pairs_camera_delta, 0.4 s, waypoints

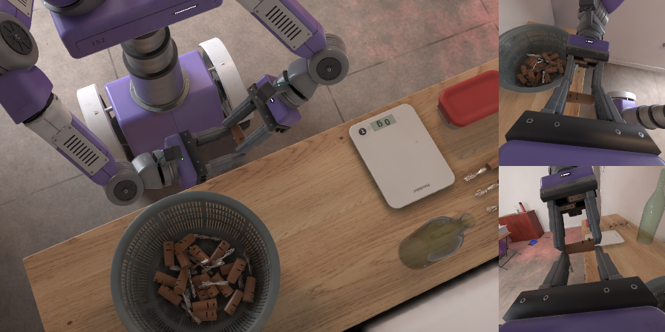R -33 -43 1050, 90 -33 30, 41 85 -32, 49. L -22 -60 1021, -70 55 47, -43 -84 34, 50. Camera 1168, 1 -34 -94

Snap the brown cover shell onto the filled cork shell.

R: position x=-1 y=+1 z=+3 rotation rx=-0.1 ry=-0.3 rz=+0.1 grip=-10 | L: position x=-1 y=+0 z=+1 rotation rx=+0.0 ry=+0.1 rz=+0.0 grip=-10
